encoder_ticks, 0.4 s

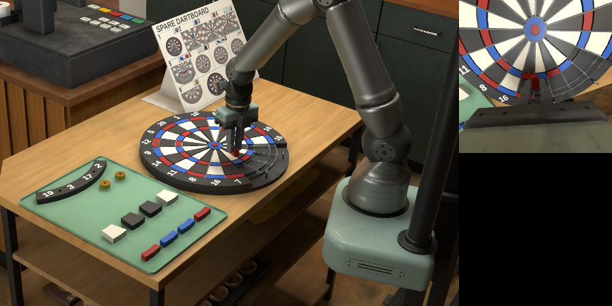R joints 2 22 -17 124 11 35 13, 433 -118 81, 0 0 -100, -65 -76 0, 15. Torso joints 489. Base. Camera 75 1518 1029, 19 -84 -50, -96 -26 7
2073,2303,1856,3456,2177,2451,2199,15,489,0,0,2048

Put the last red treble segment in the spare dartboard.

2144,2329,1779,3433,2233,2462,2299,0,489,0,0,2048
